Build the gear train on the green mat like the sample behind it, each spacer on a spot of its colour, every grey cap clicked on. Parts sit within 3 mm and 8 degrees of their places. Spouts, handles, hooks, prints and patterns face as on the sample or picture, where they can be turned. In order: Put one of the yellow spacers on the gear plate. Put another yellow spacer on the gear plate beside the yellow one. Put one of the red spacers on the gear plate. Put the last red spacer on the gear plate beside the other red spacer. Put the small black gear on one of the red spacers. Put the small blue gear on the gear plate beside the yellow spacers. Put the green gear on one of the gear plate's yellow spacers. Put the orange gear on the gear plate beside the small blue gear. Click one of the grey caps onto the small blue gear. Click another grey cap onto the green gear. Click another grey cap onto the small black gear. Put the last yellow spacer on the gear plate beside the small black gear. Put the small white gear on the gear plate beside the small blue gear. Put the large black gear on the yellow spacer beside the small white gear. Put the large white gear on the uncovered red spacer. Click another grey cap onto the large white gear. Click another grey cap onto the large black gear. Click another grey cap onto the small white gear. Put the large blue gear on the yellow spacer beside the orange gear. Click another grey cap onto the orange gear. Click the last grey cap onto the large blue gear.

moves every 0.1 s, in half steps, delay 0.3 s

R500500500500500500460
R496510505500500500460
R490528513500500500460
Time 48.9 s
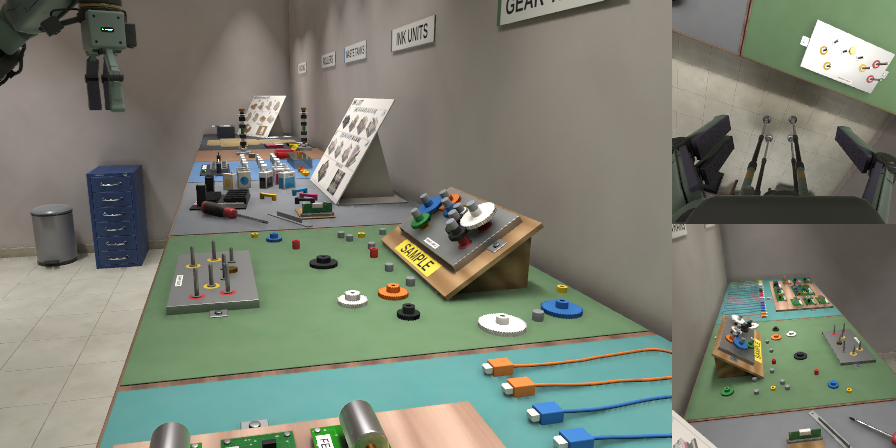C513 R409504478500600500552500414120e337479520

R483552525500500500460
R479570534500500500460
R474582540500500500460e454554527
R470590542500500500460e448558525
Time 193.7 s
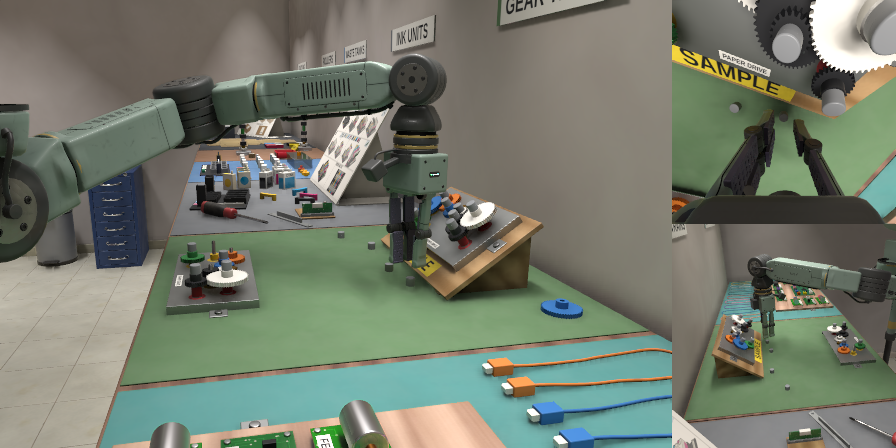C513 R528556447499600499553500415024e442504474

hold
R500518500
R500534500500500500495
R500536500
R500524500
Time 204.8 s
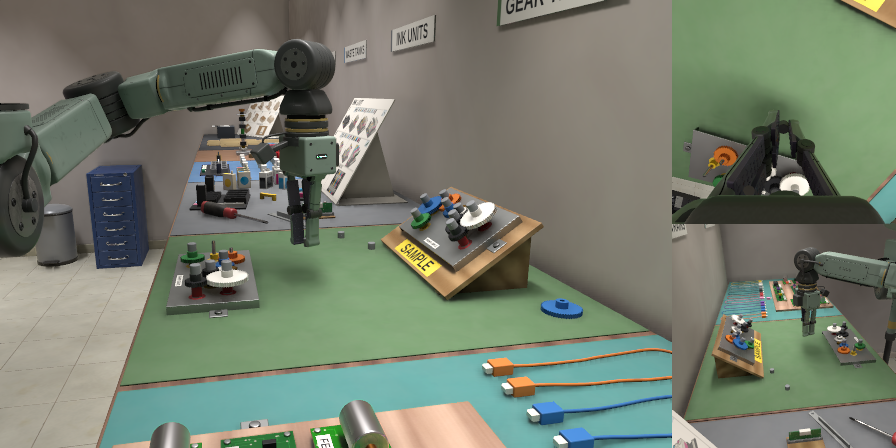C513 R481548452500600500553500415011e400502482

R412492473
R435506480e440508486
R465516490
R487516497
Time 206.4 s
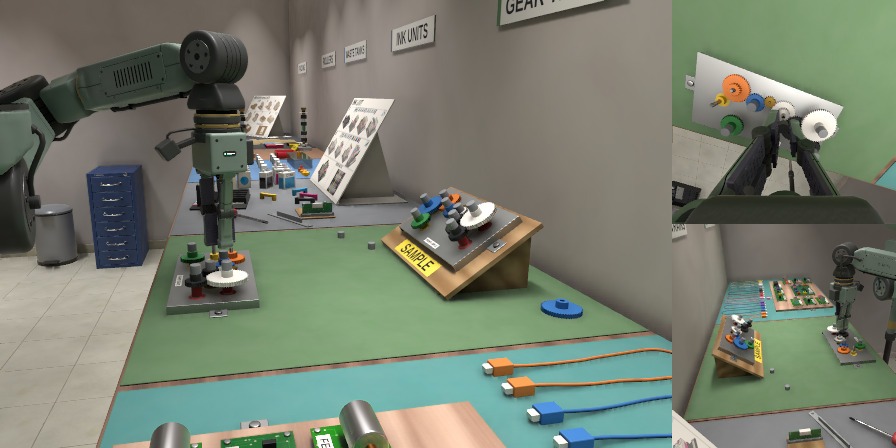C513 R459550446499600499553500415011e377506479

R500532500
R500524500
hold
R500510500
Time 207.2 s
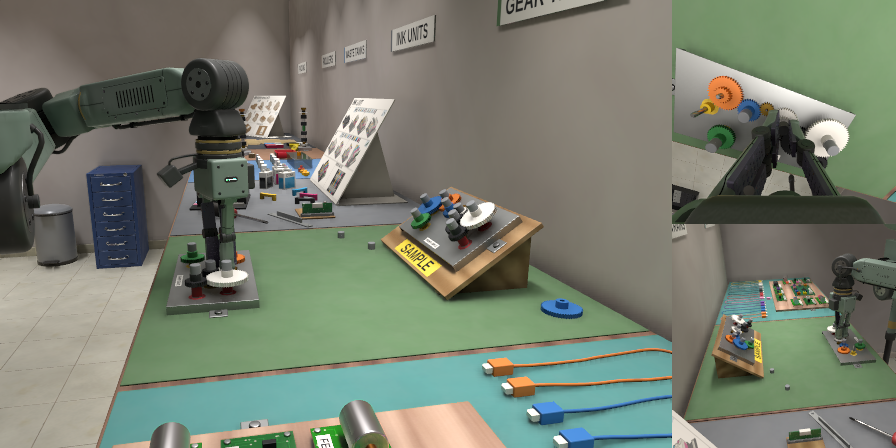C513 R459556446499600499553500415011e376509480

R500498500
R500496500
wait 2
R500496500500500500510
R500496500500500500508
hold
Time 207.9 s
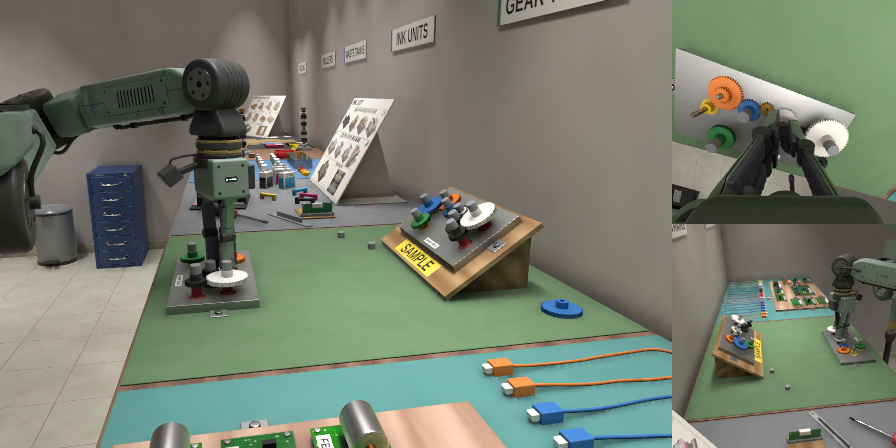C513 R459556446499600499553500415011e376509480

hold
hold
hold
R507478498500500500507
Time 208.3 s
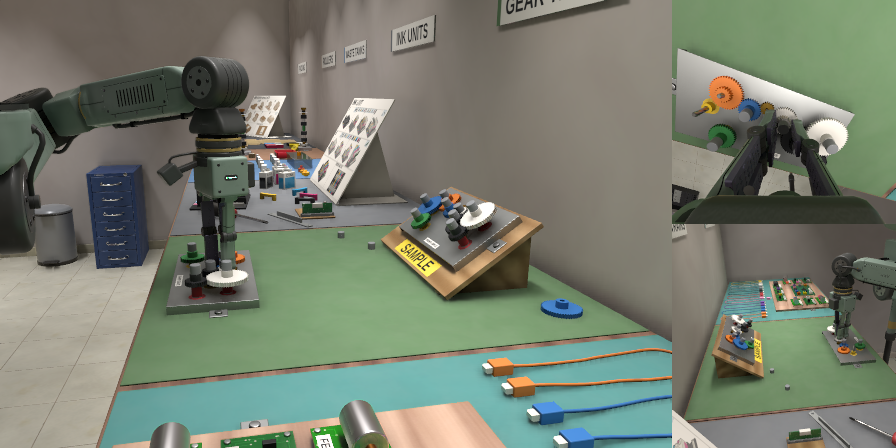C513 R459556446499600499553500415019e376509480

R518460496
R552462485e561460506
R585478475500502500500e598458510
R607490469
R610498469500502500500
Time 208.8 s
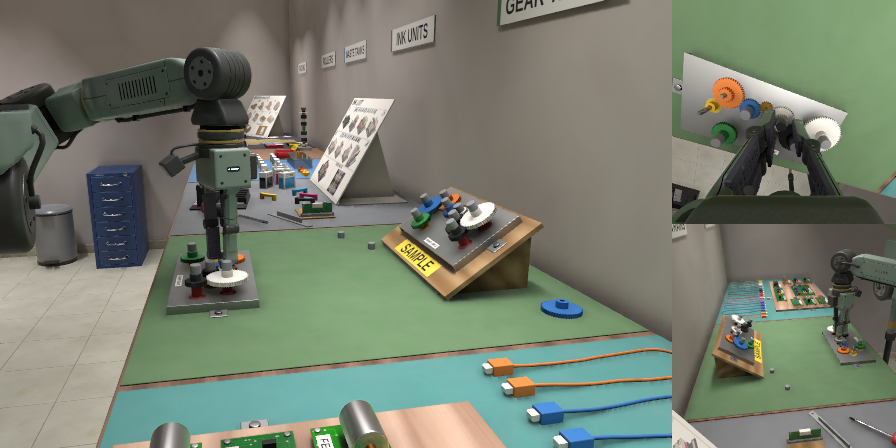C513 R463550445499600499553500415026e382505481

R611502467
R613502466501502498500
R613502466500504497500
R611500467
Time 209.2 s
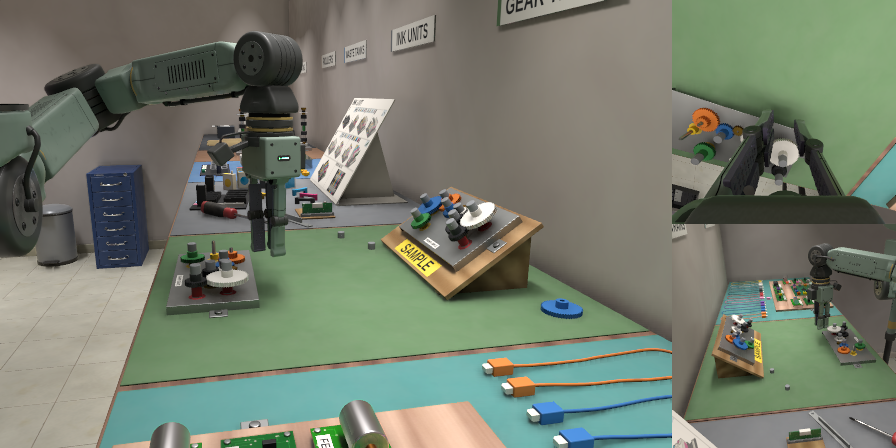C513 R483548439498600499552500414026e408499481

R610500469
R612502470501502498500
R609502473501504498500
R611502474
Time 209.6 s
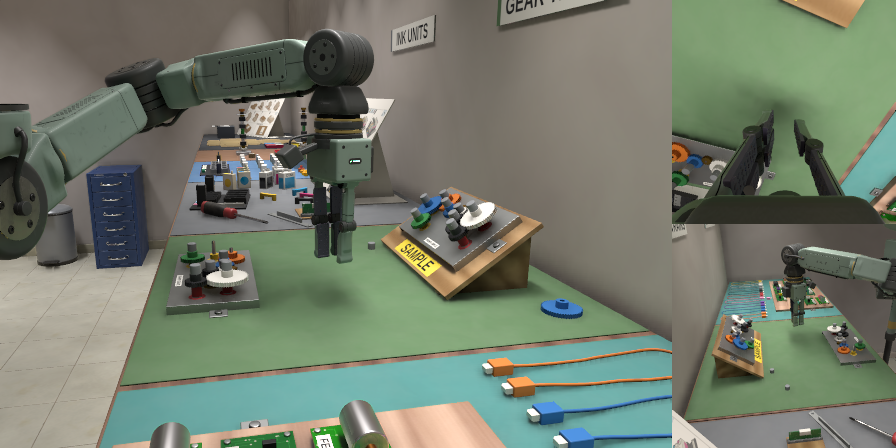C513 R509548430499600499550500414026e432497476

R614502477
R614502480500502497500
R612502486
R614502490501504498500
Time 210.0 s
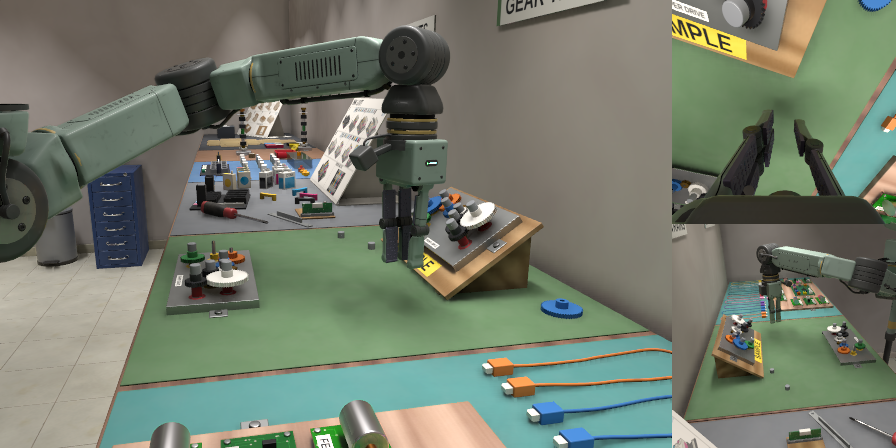C513 R529548425498600499549500413026e453499465

R616504494
R612506498
R599512503501502496500
R585518505
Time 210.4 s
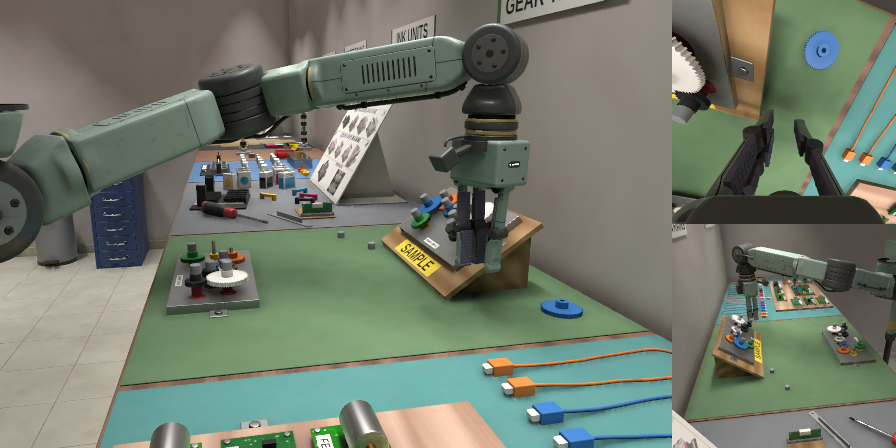C513 R553549422498600499547500412026e472502449

R559526505
R529530502
R509526505
R502514504
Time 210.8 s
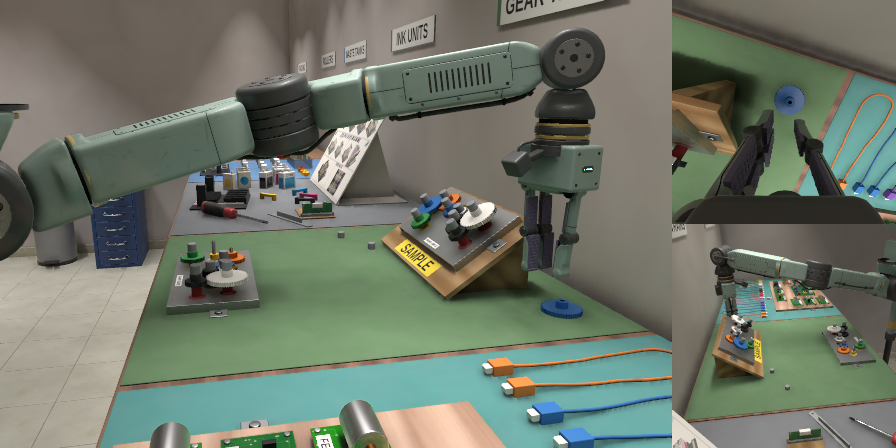C513 R573552421499600498546499411026e485506428

hold
hold
hold
hold
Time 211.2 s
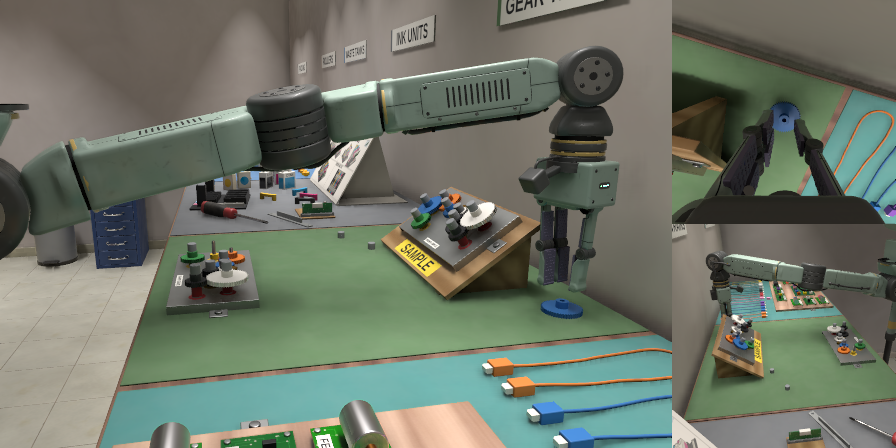C513 R574555422500600499546499411026e485508428

R500516497
R498532496500500500495
R498536496
R498524499
R498512499
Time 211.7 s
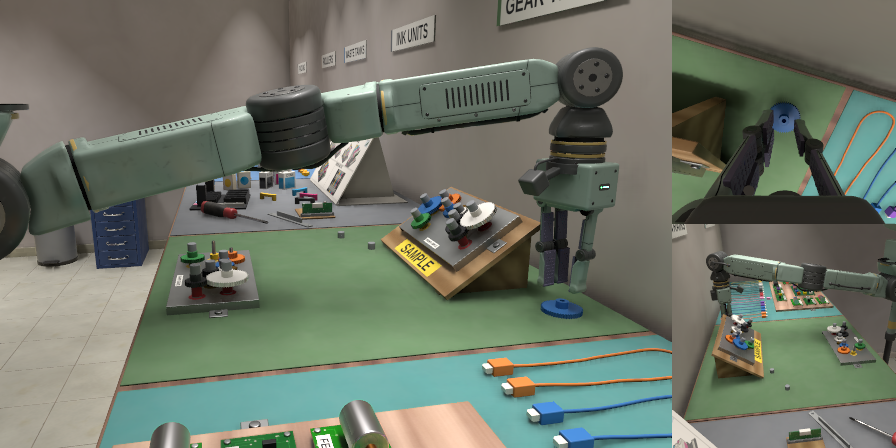C513 R574557421500600499546499411026e485509430

hold
hold
R500500500500500500479
hold
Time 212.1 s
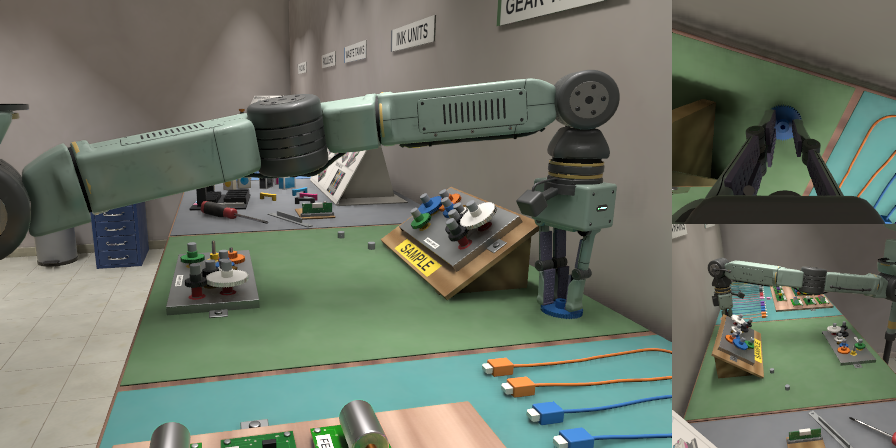C513 R574562421500600499546499411021e485511431

hold
hold
hold
hold
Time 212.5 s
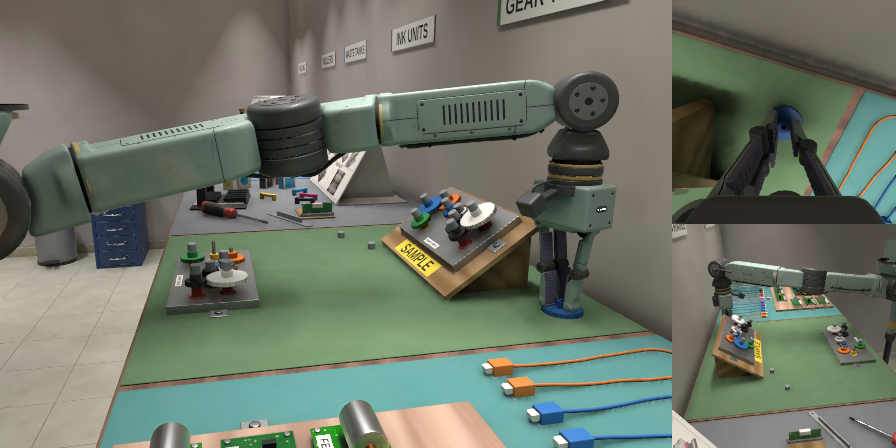C513 R574562421500600499546499411014e485511431

hold
hold
R497478500
R487458500
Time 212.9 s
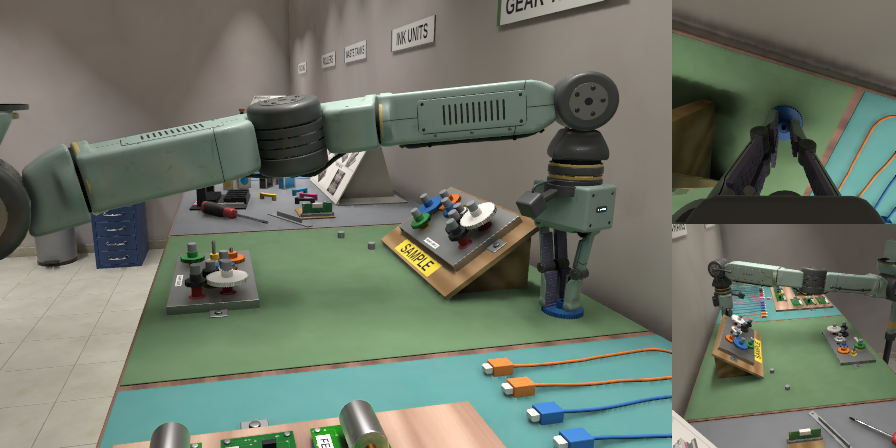C513 R574562421500600499546499411013e485511431

R456456501
R425470503
R402480503
R392484502e422472591
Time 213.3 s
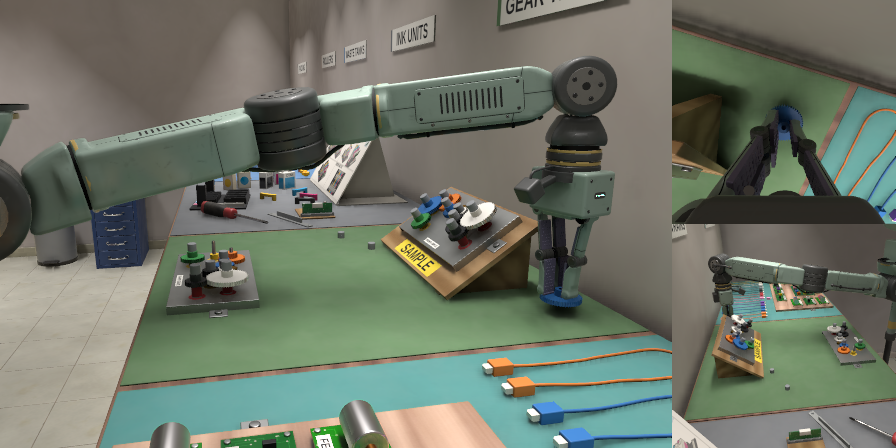C513 R570555421500600500546500411013e482507436

R387490506e418476583
R386490513e418480573
R390490521e416486566
R390490528e411484560
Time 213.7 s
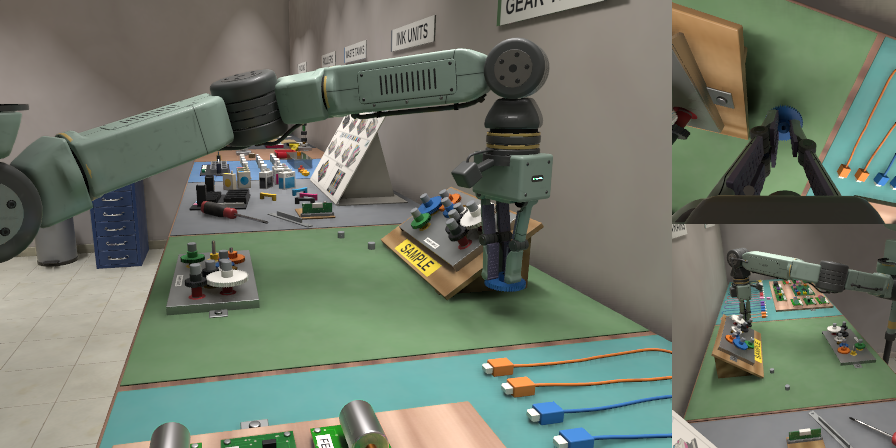C513 R548552422501600500546500411013e465501456

R392490535
R393490541
R396490546
R396490549
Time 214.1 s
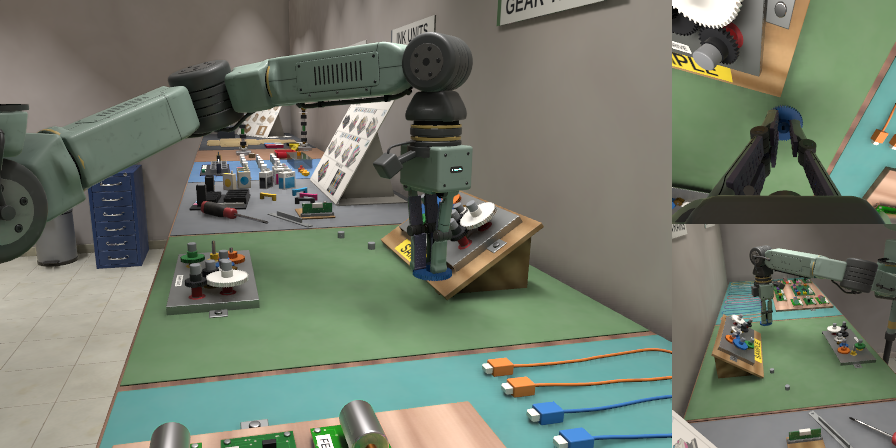C513 R526550428501600500546499411013e446498470

R398490553
R401490553
R400490557
R399490559
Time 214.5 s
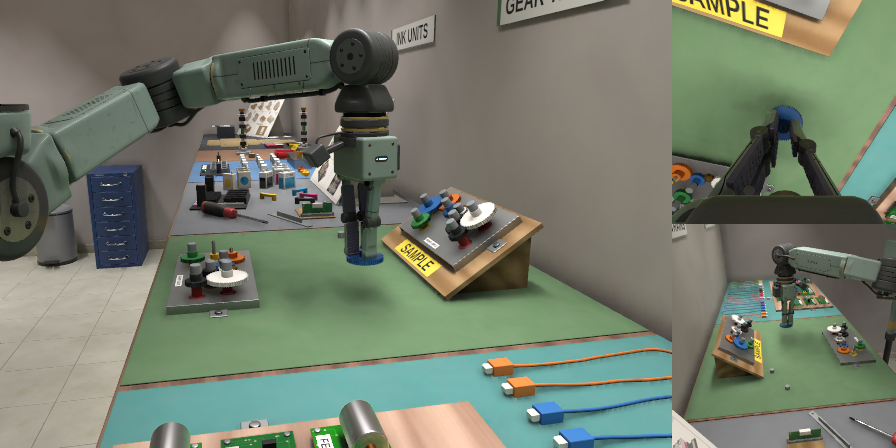C513 R505548438501600499546499411013e424498478

R402490558500500503500
R403490557
R402490558e391514491
R400490557e386504480
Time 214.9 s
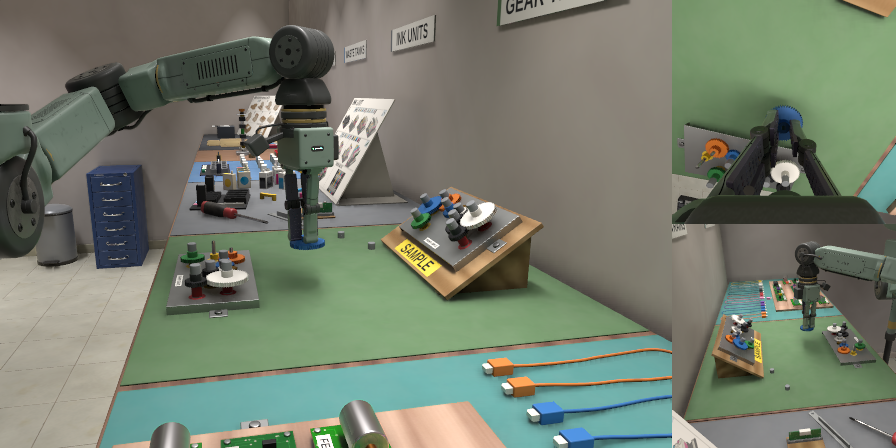C513 R482545451500600500546500411013e401500482

R400490557e383486465
R403492557e391494461
R416500549e413512468
R434512540
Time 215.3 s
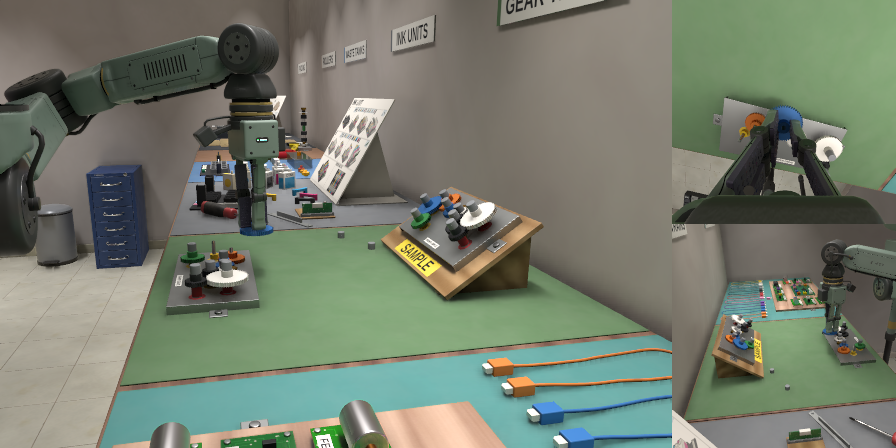C513 R464543461500600500546500411013e377501478

R459520524
R484520508
R499514502
hold
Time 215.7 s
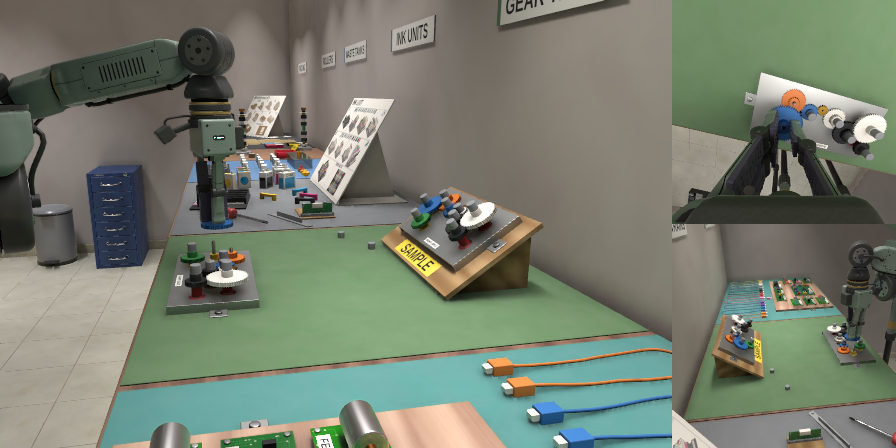C513 R450545470500600499546499411013e362505473

hold
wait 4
R497514500
R497526500
R498534499
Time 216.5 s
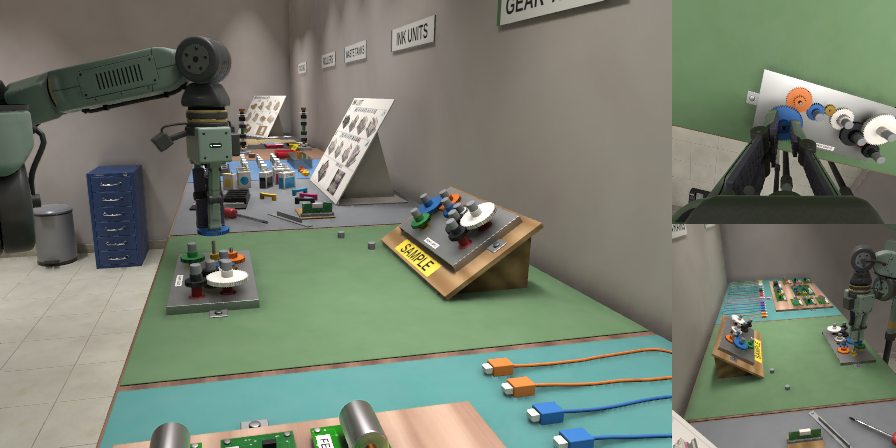C513 R450547470500600500546500411013e362506473

R500532500
R500530500
R500524500
R500514500
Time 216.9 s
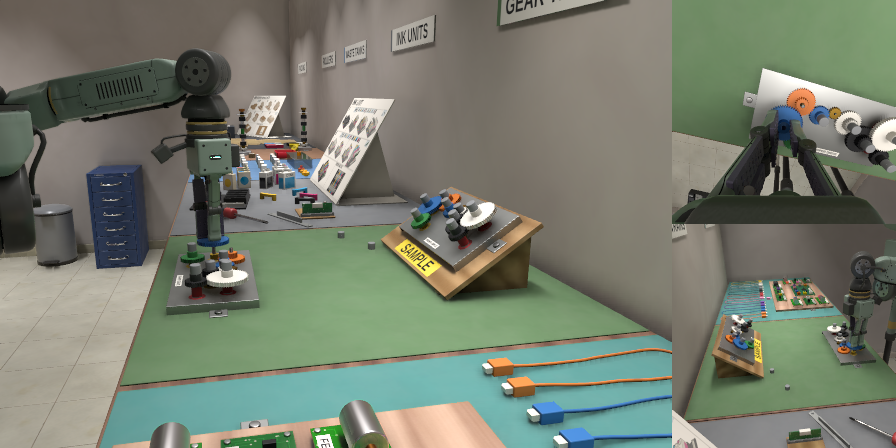C513 R449553470499600500546500411013e361509473

hold
R500502500
hold
R500502500500500500510
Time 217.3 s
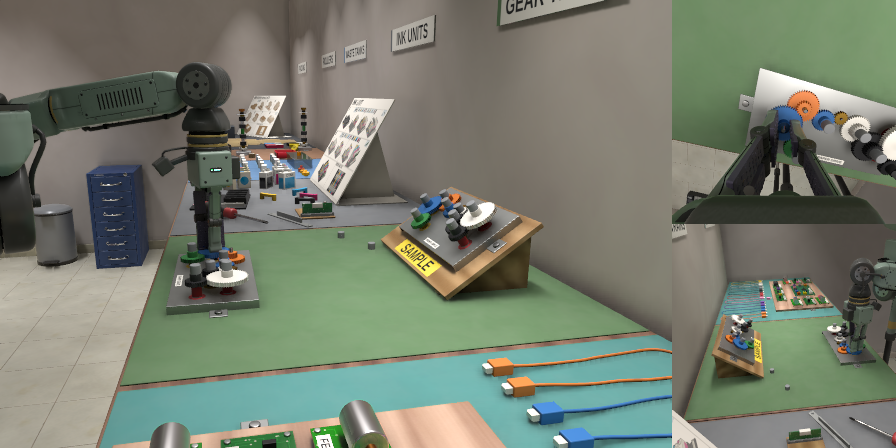C513 R449556470500600500546500411013e361511474

R500502500500500500507
hold
hold
hold
hold
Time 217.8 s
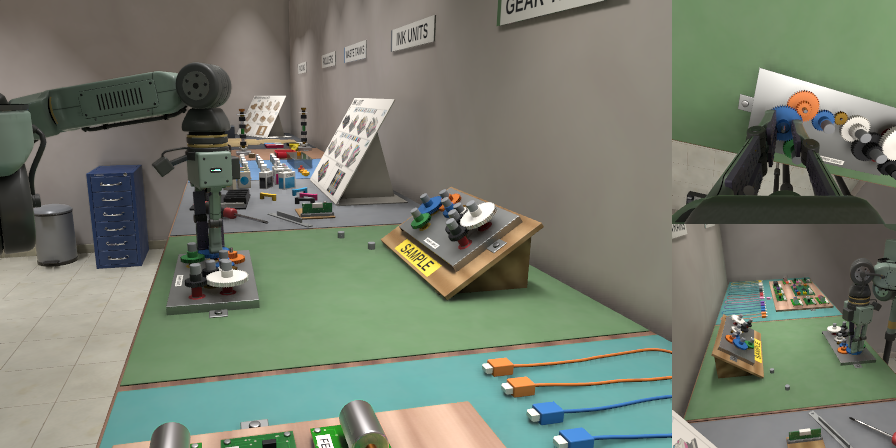C513 R449556470500600500546500411020e361511474

R503480502500500500503
R511462511500498500500
R539464535500492500500
R568478560499488502500e566474526
R582494571499486502500e581478530
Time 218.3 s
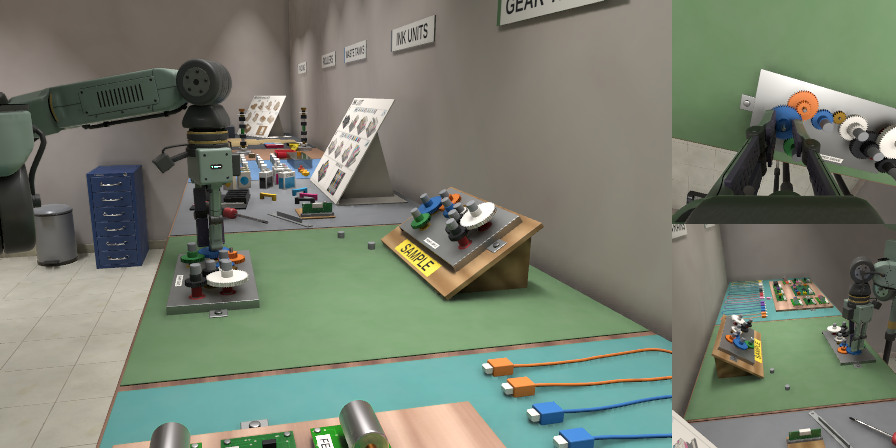C513 R451551472500600500547500412023e362509474

R584502575500484500500
R584504575503484500500
R585506576503484500500
R587506574501484498500
